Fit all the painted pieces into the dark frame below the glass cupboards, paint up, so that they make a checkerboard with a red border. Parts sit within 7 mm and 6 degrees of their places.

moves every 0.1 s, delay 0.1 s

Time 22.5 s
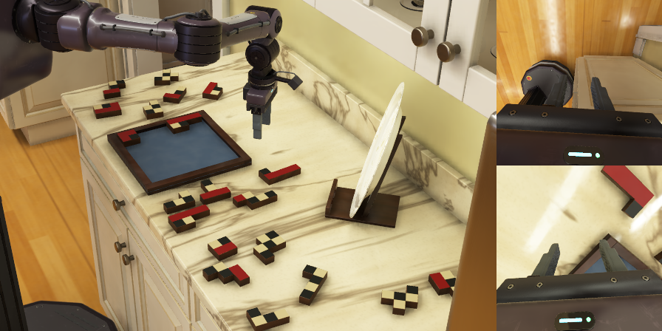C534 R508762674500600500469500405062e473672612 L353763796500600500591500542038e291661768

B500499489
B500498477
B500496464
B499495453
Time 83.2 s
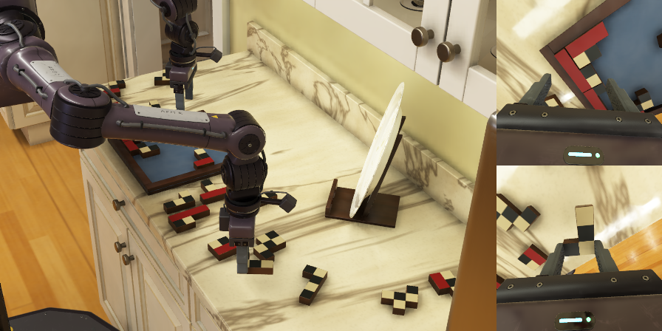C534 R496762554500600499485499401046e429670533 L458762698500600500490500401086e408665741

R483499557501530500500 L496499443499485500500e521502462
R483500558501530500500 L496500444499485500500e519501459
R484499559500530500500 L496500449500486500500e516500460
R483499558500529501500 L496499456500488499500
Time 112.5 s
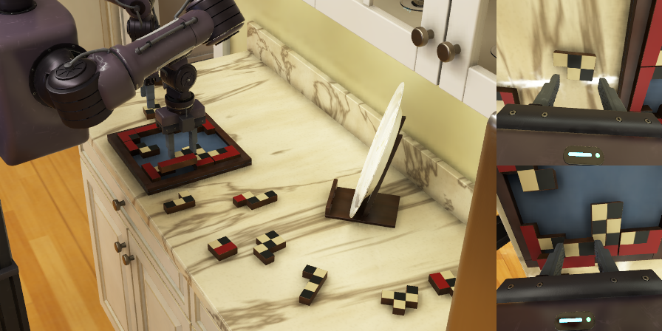C534 R459767653500600500588500548046e483653597 L431769723500600500535500406060e365665718

hold
L500499499
hold
hold
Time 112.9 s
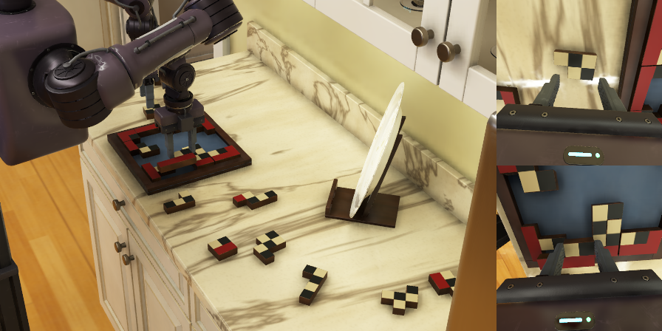C534 R459767653500600500588500548046e482653597 L430769723500600500535500406060e365665718

R501499498 L501498497
hold
R500499498
hold
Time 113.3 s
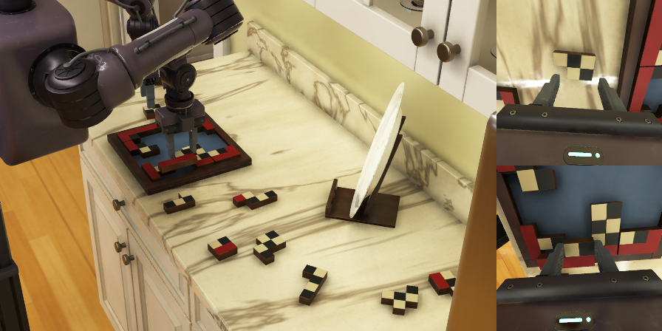C534 R460767653500600500588500548046e482653597 L431768723500600500535500406060e365665718

hold
R499500498
R498502498
R498503499501501501500
R499503499
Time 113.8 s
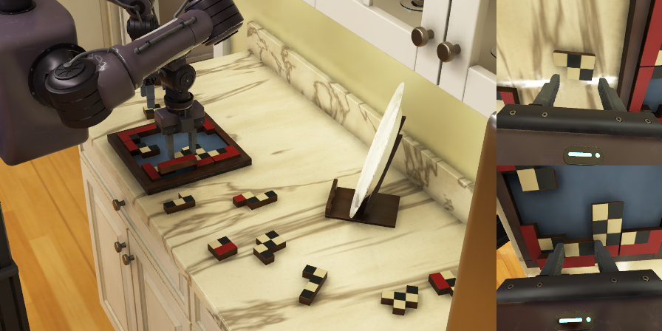C534 R459767653500600500588500548046e483653597 L431768723500600500535500406060e365665718

R500502498500500500500
R500502498
R499502499
R499502499
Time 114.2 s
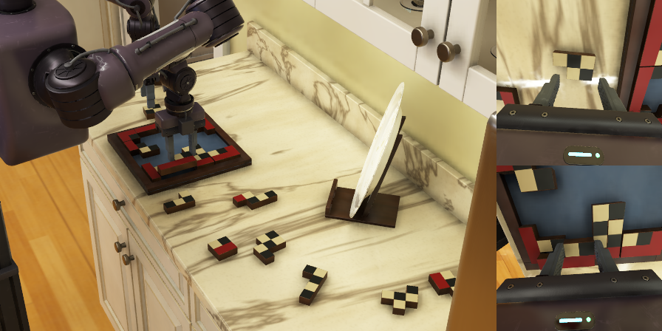C534 R459769653500600500588500548046e483654597 L431768723500600500535500406060e365665718

R500502498
R500503498
R500504498
R500504498
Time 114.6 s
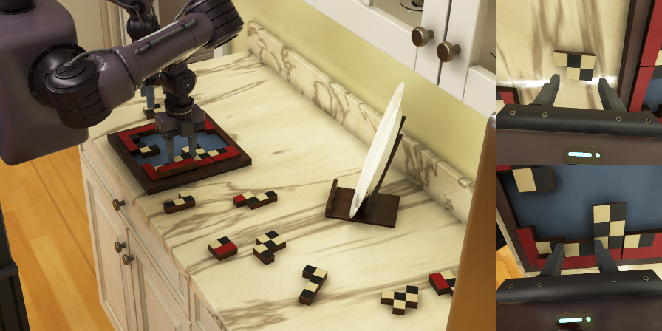C534 R459770653500600500588500548046e483655598 L431768723500600500535500406060e365665718

R500503499500501500500
hold
R499500498
hold
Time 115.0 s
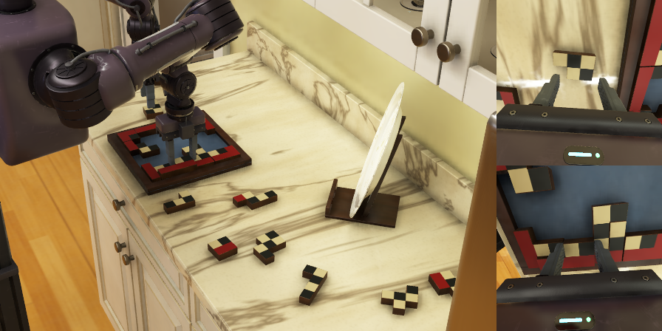C534 R459771653500600500588500547046e483656598 L431768723500600500535500406060e365665718

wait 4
R499499499
hold
hold
hold
L499508498
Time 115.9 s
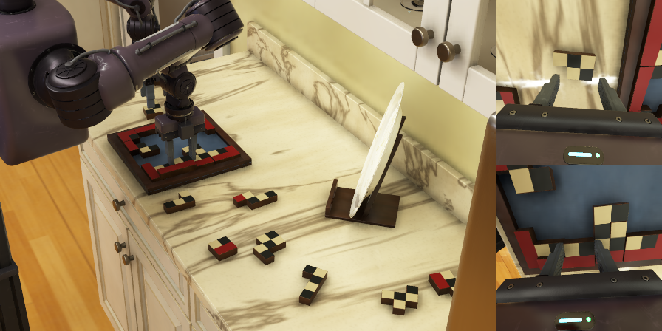C534 R459772653500600500588500547046e483656598 L431768723500600500535500406060e365665718

L499517497500501499500
L499518498
R500499498500500500510 L499515499500500500475
R500499498500500500506 L500508498
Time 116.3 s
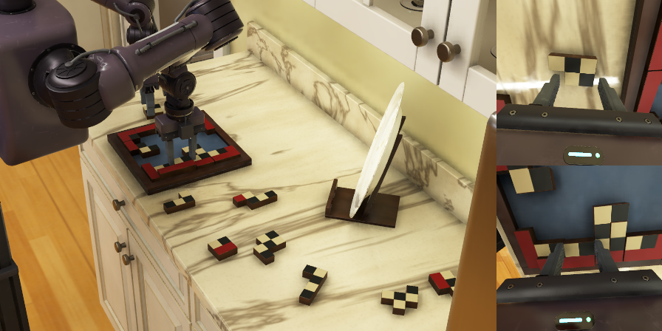C534 R459772653500600500588500547046e483656598 L431775723500600500534500406060e366667718

hold
hold
hold
hold
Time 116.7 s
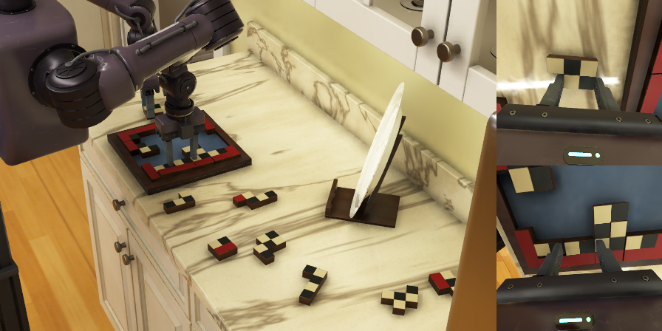C534 R459771653500600500588500547052e483656598 L431777722500600500534500406047e367668718

R499497499 L500497499
R499486498 L500485499e500491500
R501475493501502500500 L501473497500498500500
R508477475501513500500 L505467491500490500500
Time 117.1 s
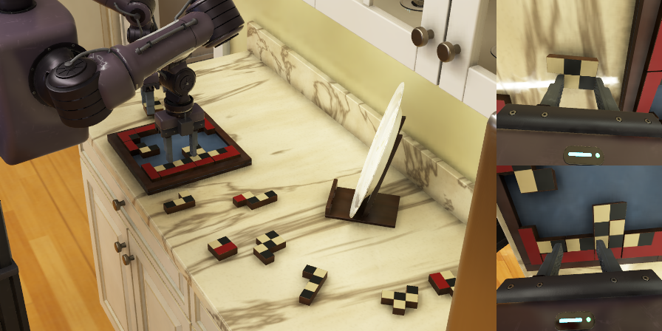C534 R459766652500600500589500546052e484652595 L431771723500600500536500407046e366665718

R515487454500524500503 L512469482500479500500
R520494443500530500500 L522480473500466501500
R521499440500532500505e522499448 L528493466500456501500
R521500440500532500500e517498445 L530500464500452500500
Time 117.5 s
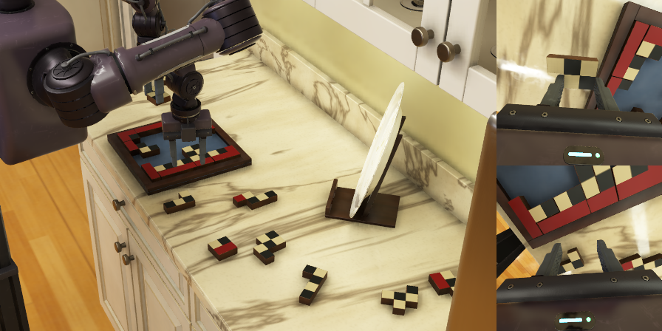C534 R466762633500600501599500511057e492650580 L438762714500600500569500427046e368664718

R520500441499532500500e515504439 L529500465500451500500
R518499441499532500500e512519430 L528499465500451500500e537504492
R519500440500532500503e505526423 L528499465500451500500e538499488
R520500439500532500500e494523422 L527500466500454500500e536501488
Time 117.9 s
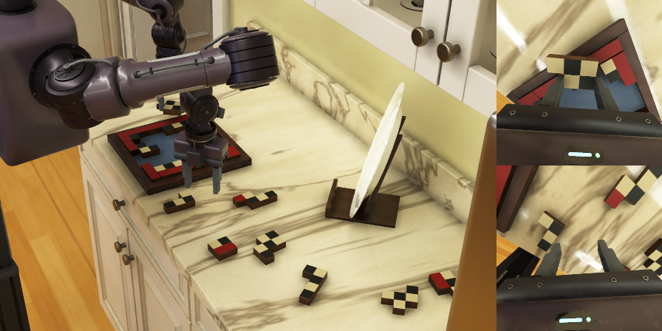C534 R477762604500600501590500456060e499656543 L453763697500600500600500503046e386666714

R520500440499532500500e484521425 L524502469500459500500e534501487
R519502444499530500500 L516509479500471500500e525504488
R516506452499526500500 L508513490500484499500e515506492
R509512471500517500500e484514470 L501509497500493499500e507506495
